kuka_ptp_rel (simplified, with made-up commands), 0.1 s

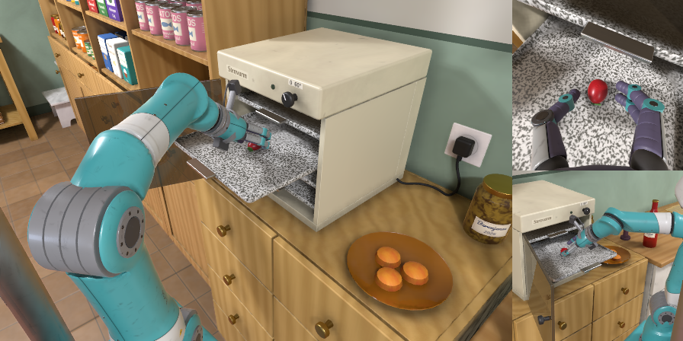R joints -33 -17 109 -44 53 104, 405 130 1041, 76 7 -65, 23 -96 16, 47, tips 0 -31 122, 10 31 123, -10 31 123. Torso joints 358. Camera -60 -335 1400, 60 58 -55, 68 -73 -3

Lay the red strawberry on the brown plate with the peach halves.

PTP_REL {A1 0.09, A2 0.03, A3 0.09, A4 0.06, A5 -0.18, A6 0.03}
GRIP(38.3)
SET_thumb({thumb_x 0.0, thumb_y 1.7, thumb_z 0.0})
SET_index({index_x 0.0, index_y -1.5, index_z 0.0})
SET_middle({middle_x 0.0, middle_y -1.5, middle_z 0.0})
